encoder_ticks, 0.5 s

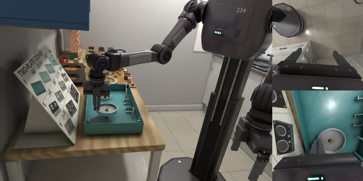R joints 40 3 4 51 -5 -91 -57, 641 -272 68, 0 0 -100, -84 55 0, 3. L joints 9 1 10 100 -1 -110 -55, 484 296 105, 0 0 -100, 71 71 0, 110. Torso joints 866. Base. Camera 1051 385 496, -64 -65 -40, -74 67 10
2503,2087,2097,2632,1986,1009,1400,3,2156,2063,2164,3186,2039,802,1427,110,866,0,0,2048

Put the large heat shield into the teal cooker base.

2514,2082,2089,2545,2058,1086,1338,0,2155,2063,2164,3186,2039,802,1426,110,866,0,0,2048
